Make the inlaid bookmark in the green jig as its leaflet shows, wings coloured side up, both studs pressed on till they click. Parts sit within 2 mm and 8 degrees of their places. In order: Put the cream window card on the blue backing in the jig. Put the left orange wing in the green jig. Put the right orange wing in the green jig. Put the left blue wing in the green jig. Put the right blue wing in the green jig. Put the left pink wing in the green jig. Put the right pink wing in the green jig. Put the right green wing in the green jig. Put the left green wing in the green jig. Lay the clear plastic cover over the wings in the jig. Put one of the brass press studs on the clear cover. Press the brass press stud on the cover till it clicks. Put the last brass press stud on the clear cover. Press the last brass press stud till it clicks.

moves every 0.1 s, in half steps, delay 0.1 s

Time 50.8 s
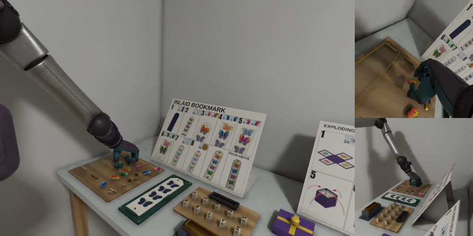C516 R453601431500600500562500578009t518529606i518564608m506543575r490540566l478539560e398480370

hold
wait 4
R503498497
hold
hold
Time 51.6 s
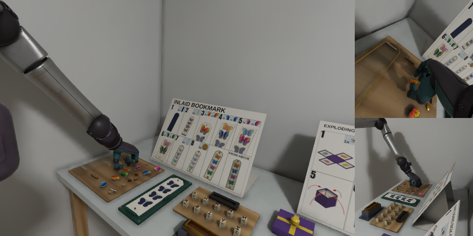C516 R453602431500600501562500578009t518529606i518564608m506543575r490540566l478539560e398481370

R503500497
R506502495498500499500
R506508495
R504514495
R501514496
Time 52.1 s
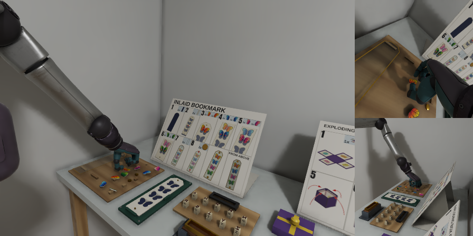C516 R454603430500600500562500578009t518529606i518564608m506543575r490540566l478539560e399482371

R501512496
R501506498
hold
hold
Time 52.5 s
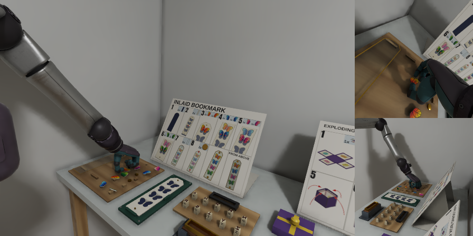C516 R454605430500600500562500578009t518529606i518564607m506543575r490540566l478539560e399483371

Rt499505500i500496500
hold
Rt500504500i501496500
Rt500502500i500496500
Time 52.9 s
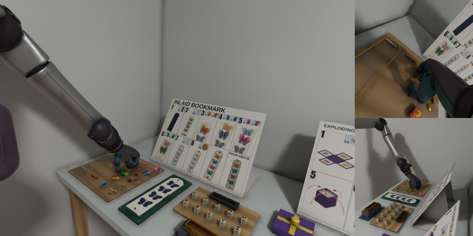C516 R454605430500600500562500578003t517533606i518561607m507543575r490540566l478539560e399483371

Ri500498500
Rt500499499m500500499r500500499
Rt501500498i501498498m500500497r500500497l501500497
R501494498t501502499i501497499
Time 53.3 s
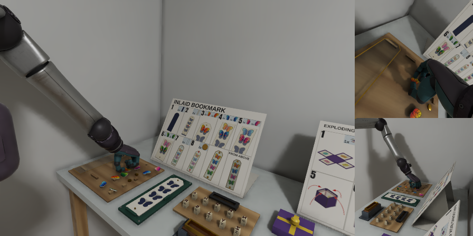C516 R454605430500600500562500578003t517533606i518559608m507543574r490540565l478539559e399483371

R501486498m500500497r500500497
R501468498t500503499m500500497r500500497l500500498
R501454498i500497499m500500497l500501498
R501460496t500504499m500500497r500501498l500501498
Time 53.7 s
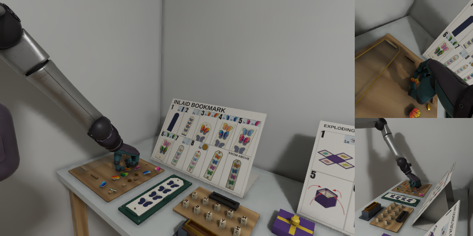C516 R454603430500600500562500578003t517533606i519559608m507544570r490540562l479539556e399482371

R501474496m500500497r500501498
hold
Rt501503499r500501499l500501499
hold
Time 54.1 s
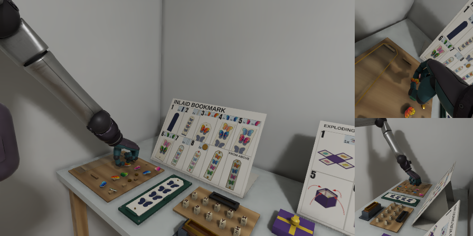C516 R454598430500600500562500578003t517533607i518559608m507544567r490541560l479540554e399477370

Rm500500501
R502498499500498500500r500500501l501499501
R507498496500494500500
R515498492501488502500e504504501
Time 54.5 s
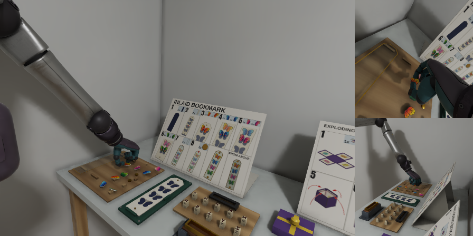C516 R454598430500600500562500578003t517533607i518559608m507544567r490542559l479541554e399477371

R530498484501478502500
R541500477501466504500
R551498470501458504500
R556498467500452506500
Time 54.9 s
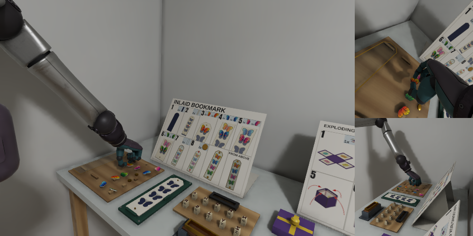C516 R457598429499600500554501584003t517533607i518559608m507544567r490541560l479540555e400478371

R559498466500450506500
R561500466500450506500
R561500466500450506500e568528517
R561498466500448506500
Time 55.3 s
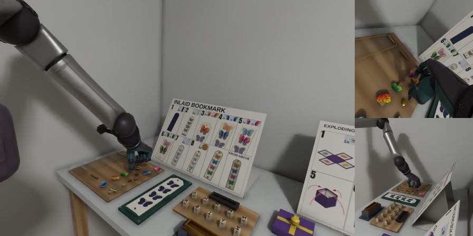C516 R467598423496600499526502596003t517533607i518559608m507544567r490541560l479540555e412482375

R559498466500448506500
R559500466500448506500
R559500466500450506500
R561500466500450506500
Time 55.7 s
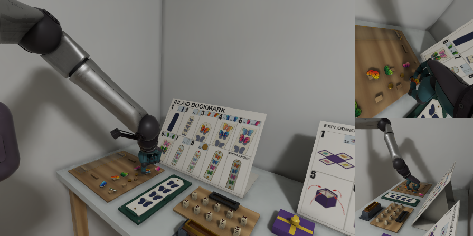C516 R476598418494600497498503600003t517533607i518559608m507544567r490541560l479540555e424486376

R561498466500450508500
R561498466500450508500
R561498466500448506500
R561498466500450506500e584540486
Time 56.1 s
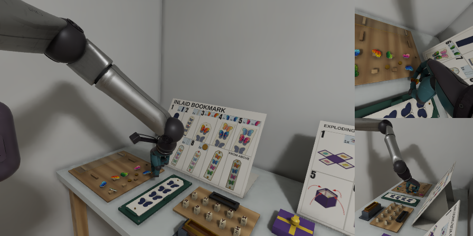C516 R484598414491600495474502596003t517533607i518559608m507544567r490541560l479540555e435490376

R558500468500450506500e579546482
R553504470500454506500e575546479
R544510474501462504500e569538479
R531518480499472504500t501503498e552536480
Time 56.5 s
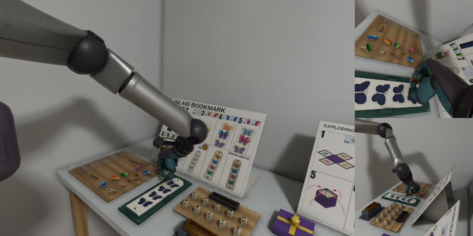C516 R494598409490599493448501586003t517533607i518559608m507544567r490541560l479540555e447496374

R519518487499484502500e536526486
R509518492
R503510497
hold
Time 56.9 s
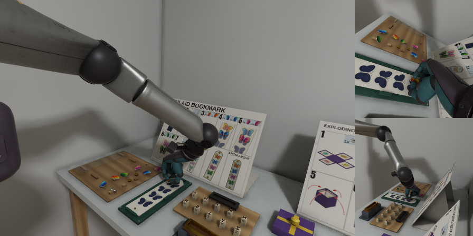C516 R498601407489599491438501579003t517533607i518559608m507544567r490541560l479540555e454501371

hold
Rm500500499r500500499l500501499
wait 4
R498498499
hold
hold
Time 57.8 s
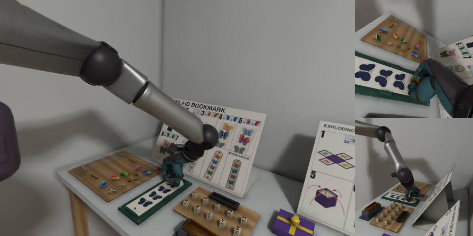C516 R498602407490599491438501578003t517533607i518559608m507544567r490541559l479541554e454501371

R499504498502498501500
R501506498504496501500
R502506501503494503500
R501504502i500498499
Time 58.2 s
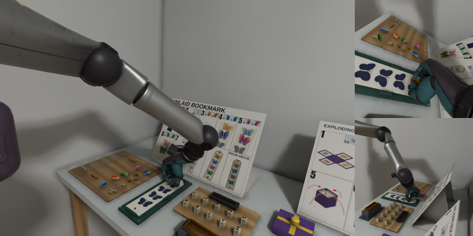C516 R498603407489599492437499577003t517533607i518559608m507544567r490541559l479541554e455502371

R501500502502498501500t500501500i500499500
Rt500499500i500501500
R500498500t500496501i500503500
Rt500495501i500505500
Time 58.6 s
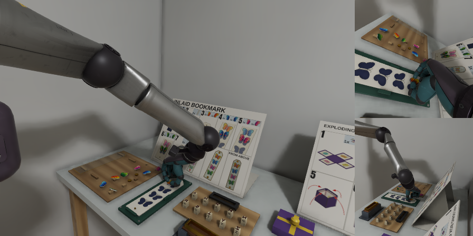C516 R498603408489599493436499577004t517532607i518560608m507544567r490541559l479541554e456502370

Rt500498500m500500503r500500502l500500502
Ri499503500m500500505r500500503
hold
Rm500500504r500500502l500500502
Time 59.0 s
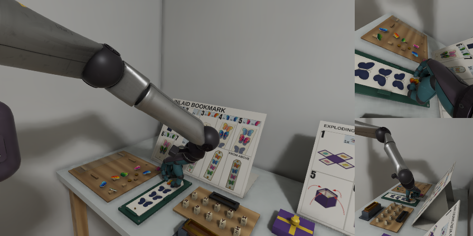C516 R498603408489599493436498577009t517530607i518564608m507543570r490541562l479541555e456502370

Rr500500502
Rm500500502l500500502
Rr499500502
Rl500499501
hold
Rr500499501l500499501
hold
R499496498499500498500
R497492497499500491500
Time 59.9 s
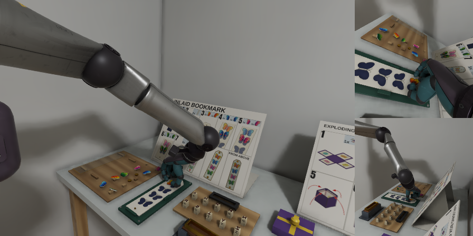C516 R498603408489599493436499577009t517530607i517565608m507543574r490540566l478540559e456502370

R495490494498500479500
R494492494499498468500l501500501
R492498491499498470500
R495502494498498479500
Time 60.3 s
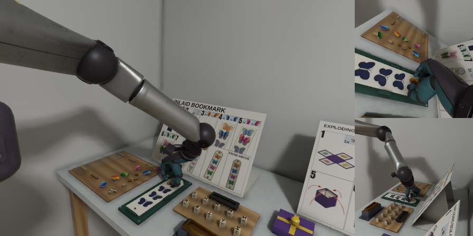C516 R498602407498600492436505577009t517530607i517565608m507543574r490540566l478539559e450500373

R497502495
R499502498500500494500
hold
hold
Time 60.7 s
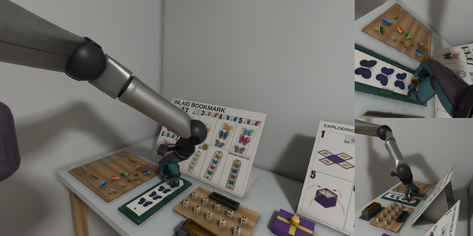C516 R498603407507599491436511576009t517530607i517565608m507543574r490540566l479539560e444499374

R501498498
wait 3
R502498494498500499500
R505498491
R505498489
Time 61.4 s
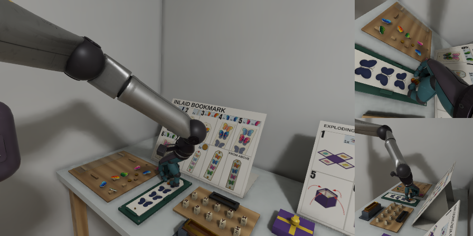C516 R498603407508599491436512576009t517530607i517565608m507543574r490540566l479539560e444499374

R507498492
hold
hold
hold
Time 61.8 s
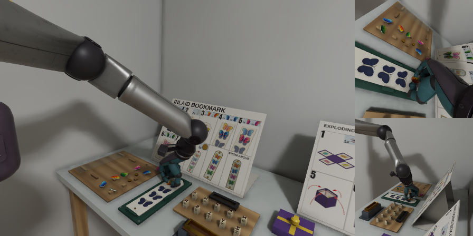C516 R499602405508599490437512576009t517530607i517565608m507543574r490540566l479539560e444499374

R499494498
R492488498
R472480502502506501500
R448478507503512503500
R412482513505522504500e417466512
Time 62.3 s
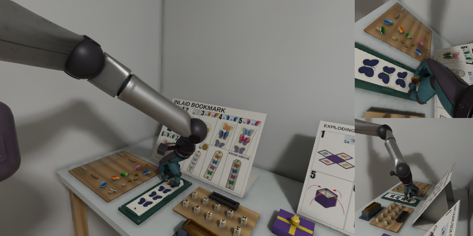C516 R498601405508599491437512577009t517530607i517565608m507543574r490540566l479539560e443497374

R382488516507528504500e396462510
R363494518509534505500e379458505
R354496520509536505500e377454498
R350498519509536505500e380454490
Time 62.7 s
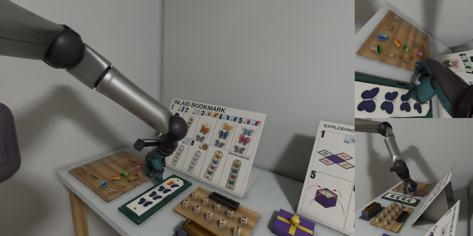C516 R478599409504600494450507586009t517530607i517565608m507543574r490540566l479539560e424490376

R352500519509536505500e386458484
R365502517509532505500e399464482
R385506513507528504500e414476480
R420510507505520504500
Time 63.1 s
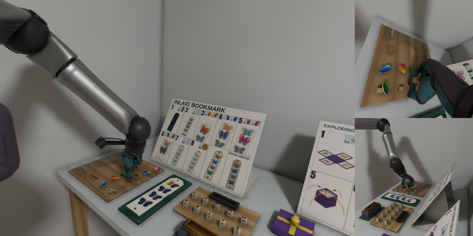C516 R458599412501600498465502594009t517530607i517565608m507543574r490540566l479539560e410484374

R451510504
R479506502502506501500
hold
R498500499
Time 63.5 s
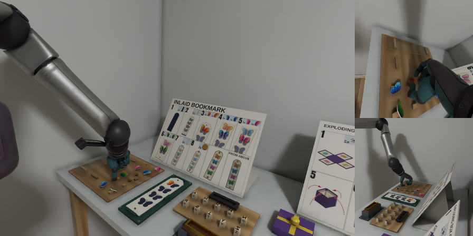C516 R447601413500600500474500597009t517530607i517565608m507543574r490540566l479539560e403483372

hold
hold
hold
R503504497
R504510495
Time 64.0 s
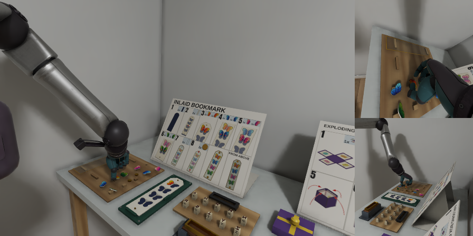C516 R447601414500600500474500597009t517530607i517565608m507543574r490540566l479539560e402483372

R504512495
R504512495
hold
hold
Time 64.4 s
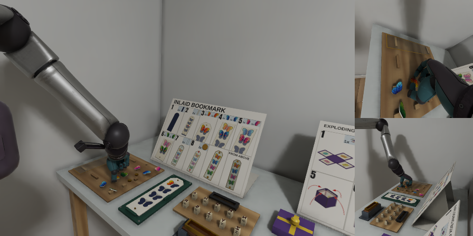C516 R447603413500600500474500597009t517530606i517565608m507543574r490540566l479539560e403485372

R501500498
Rt500504500i501495500
hold
Rt500504500i501495500
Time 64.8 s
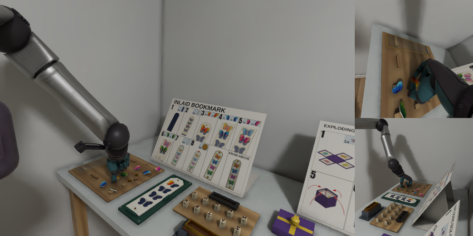C516 R447603413500600500474500597005t517533606i518561608m507543574r490540566l479539560e403485372

Ri500495500
hold
Rt500499499i500498498l500500499
Rt500502499i501495497m500500498r500500497l500500497
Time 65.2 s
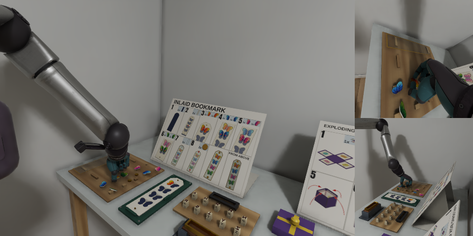C516 R447603413500600500474500597002t517534606i518559609m507543574r490540566l479539560e403485372

Rm500500497
R501496496t500502499i500497499m500500497r500500497
R501490498m500500497r500500497l501500498
R501482498m500500497l501501498
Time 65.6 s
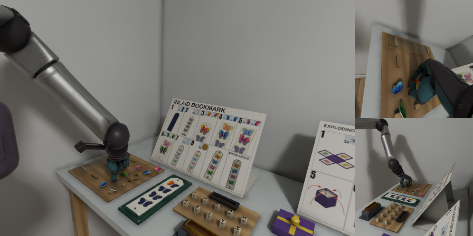C516 R447603413500600500474500597002t518533606i518558608m507543570r490540562l479540557e403485372

R501470498r500501498l500501498
R501470496
hold
R502488499
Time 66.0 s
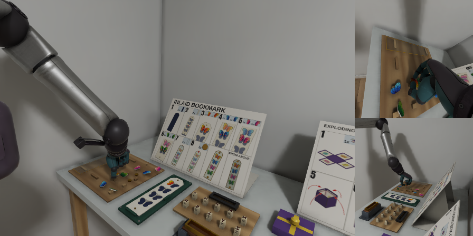C516 R447599413500600500474500597002t518533606i518558608m507543568r490541560l478541555e402482372

hold
hold
hold
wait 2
R516498495499496502500
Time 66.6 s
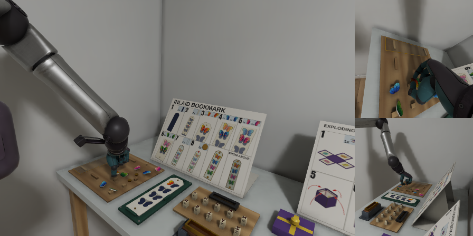C516 R447598413500600500474500597002t518533606i518558608m507543568r490541560l478541555e402481372

R536500492500490506500
R571500486501480511500e577526522
R602500481500470515500e612540524
R628500477499464518500e642552521
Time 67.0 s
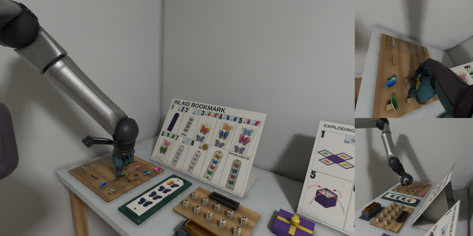C516 R453598412497600500468499595002t518534606i518558608m507543568r490541560l478541555e408482374

R642498473500460521500e662560512
R649500470499458523500e672570498
R650500469499456523500e679570482
R647500470497456522500e683572464
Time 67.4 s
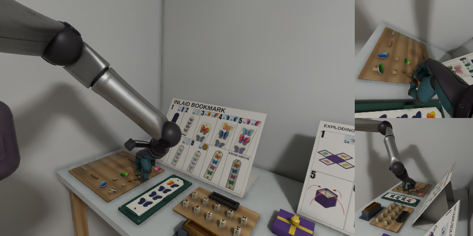C516 R478598409485599498446494584002t518534606i518558608m507543568r490541560l478541555e438494376

R639504469498460520500t500502499e675570447
R613512474499468516500i501496498m500501499
R582518479500476513500r500501499l501500499
R546518487
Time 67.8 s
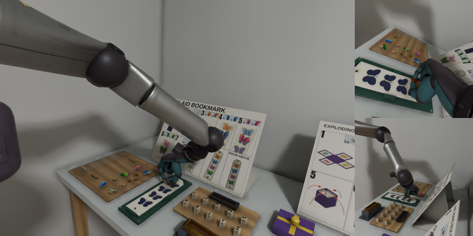C516 R496599405477597493432489573003t518533606i518558608m507544567r490541560l478541555e458502370

R521516494m500500499
R507510498
Ri500497499m500499500
Rm500500501l500500501
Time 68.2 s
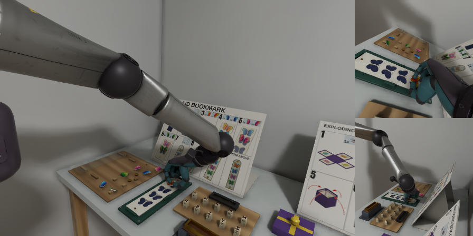C516 R500602404475596492429487570003t518533606i518558609m507544566r490542559l479541554e468507364

Rr500500501
hold
hold
R499502498501498498500
R501504496
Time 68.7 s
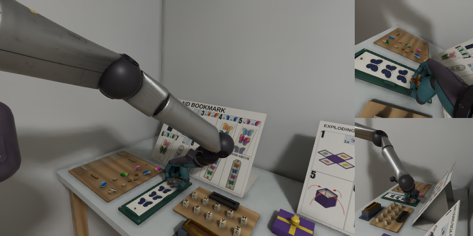C516 R500602404475596492430487570003t518534606i518558609m507544567r490541560l478541555e468508364

R503504497
R505502497t500501499i501498499
Ri500499500
R502500499t500499500i500501500
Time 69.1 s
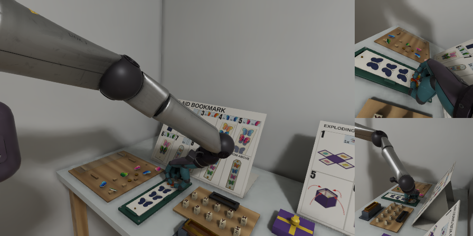C516 R501603404475597492429488569003t518534606i518558609m507544567r490541560l478541555e468508364

Rt500496502i499503500
Rt500494502i499505500
hold
Rt500495501
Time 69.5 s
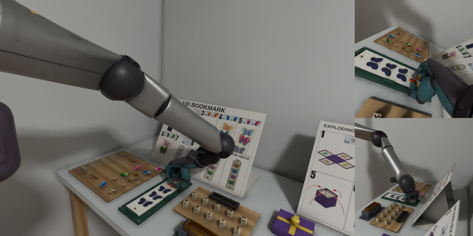C516 R501603404476597492429488569007t518531606i518562609m507544567r490541560l478541555e469508364

Rt499496500
Rt499496500
hold
hold
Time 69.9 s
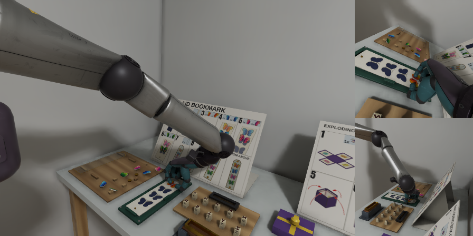C516 R501603404476597492429488569010t518528606i517563609m507544567r490541560l478541555e468508364

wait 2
R499494498
R495488496
R480480498502496499500
R457474497503490497500t500502500i500502499m500500502r500500502l500500501
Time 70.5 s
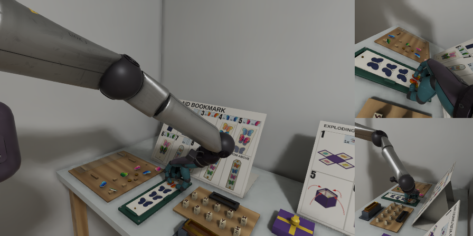C516 R500602404476597492429488569012t517526606i517563609m507544567r490541560l478541555e467507365

R421478497505484491500t500503500i500501499m500499504r500499503l500499503
R389484495506478487500t500503500m500499505r500498503l501498503
R366490494509474486500m499500504r500499503l501499503
R354494493509472486500l500500502
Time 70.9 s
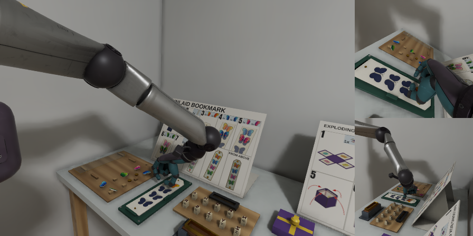C516 R486599403482598493421490561010t517529606i517565608m507543572r490540564l479539558e451501372

R350496492509472486500m500500502r500500502e344472525
R348498491509472484500m500500501l500500501
R349500489509470484500r500500501
R352498490509470484500
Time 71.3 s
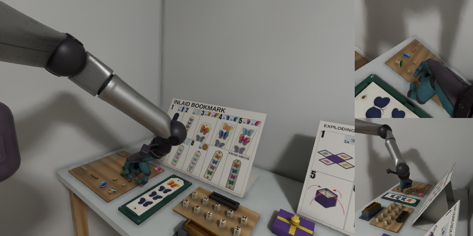C516 R462599403492600497412494548009t517530606i517565608m506543574r490540566l479539560e426496376

R367502491509474486500
R388506491505478489500
R423510493504486493500
R454510494503490497500
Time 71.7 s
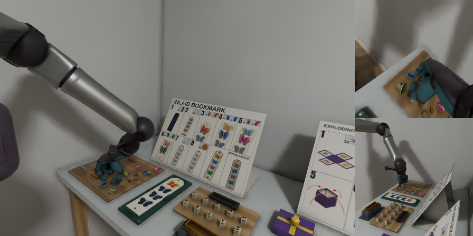C516 R445600402498600500407499536009t517530606i517565608m506543574r490540566l479539560e411493374

hold
hold
R499500498500500500500
hold
hold
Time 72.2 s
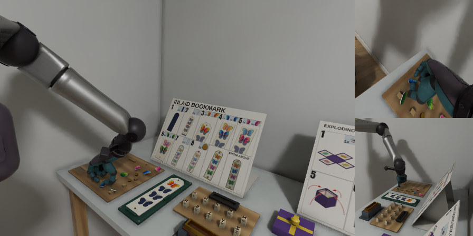C516 R441601401500600500406499534009t517530606i517565608m506543574r490540566l479539560e406492373

R501506496
R503510497499500498500e495516496
R504514495e499516498
R503510497e497516497
R501506496500500500500e502506501
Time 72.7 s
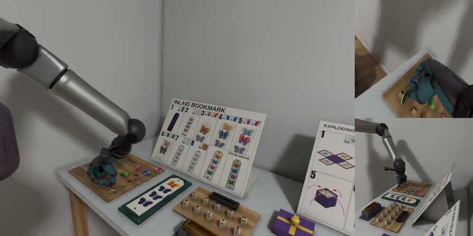C516 R441602401500600500406500534009t517530606i517565608m506543574r490540566l479539560e406494372

hold
hold
Rt500505500i501494499
hold
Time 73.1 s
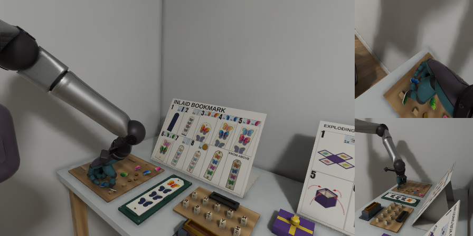C516 R441603401500600500406500534009t517530606i517565608m506543574r490540566l479539560e406494372

hold
Ri499500500
Rt500499500i500499500
Rt500499499i500497499m500500499r500500499l500500499
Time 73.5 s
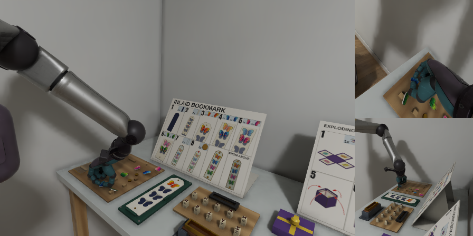C516 R441603401500600500406500534003t517534607i518561608m506543574r490540566l479539560e406494372

Rm500500497r500500497l501500497
R502494499t501501499i501495498
R502486499m500500497r500500497l501500497
R503476497t501503499m500500497r500500497l500500498
